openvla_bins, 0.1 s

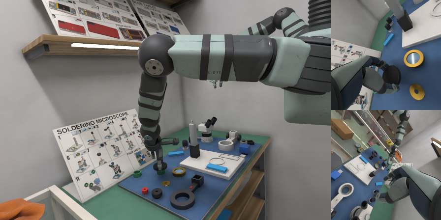R 273 -127 964, 11 98 17, -71 20 -68, 27, tips 13 12 104, 13 66 105, 5 36 62, -8 34 55. L -22 223 761, 11 98 17, 3 17 -98, 51, tips 13 -7 105, 20 -71 105, 6 -71 106, -8 -34 50. Base. Camera 420, -11 -98 -18

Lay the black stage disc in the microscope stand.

128 128 129 128 128 128 86 128 128 128 128 128 128 128 128 128 128 128 128 146 124 131 128 131 129 115 128 128 128 128 128 128 128 128 128 128 128 128 128 128 128
